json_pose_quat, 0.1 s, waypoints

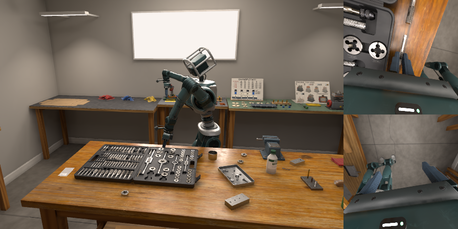R 300 -368 241, 0 1 -100, 0 -100 -1, 110. L 355 359 18, 24 -6 -97, -21 -98 1, 9. Base. Camera 401 1984 756, -6 -95 -29, -100 7 -1
{"right": {"position": [0.300, -0.368, 0.241], "rotation": [0.004, -1.000, 0.000, 0.000], "gripper": 0.110}, "left": {"position": [0.355, 0.359, 0.018], "rotation": [0.016, 0.987, -0.103, 0.125], "gripper": 0.009}, "base": [0.000, 0.000, 0.000]}

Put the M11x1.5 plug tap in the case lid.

{"right": {"position": [0.301, -0.368, 0.240], "rotation": [0.000, -1.000, 0.000, 0.000]}, "left": {"position": [0.355, 0.359, 0.068], "rotation": [0.011, 0.987, -0.105, 0.125], "gripper": 0.000}}
